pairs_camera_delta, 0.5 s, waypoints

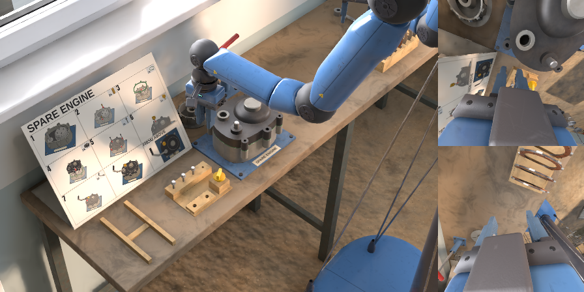R 420 -389 2147, 0 72 70, 97 17 -18, 64. L -36 -69 1895, 0 72 70, 84 38 -39, 22. Base. Camera 1402, 0 -72 -70

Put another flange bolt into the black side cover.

R: position x=+0 y=+0 z=+0 | L: position x=-34 y=+99 z=-36 rotation rx=-0.4 ry=+5.3 rz=+5.2 | base forward=+0 left=+0 turn_left=+0.0
